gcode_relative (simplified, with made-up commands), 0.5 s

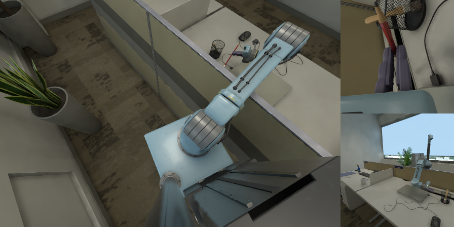R 428 -487 88, 80 50 -33, 2 -58 -82, 5. Base. Camera -8 160 706, 35 -16 -92, -42 -91 0

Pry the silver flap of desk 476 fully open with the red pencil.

G91 G1 X-16.0 Y29.4 Z-11.3 A2.6 B2.8 C-0.8 S0.4
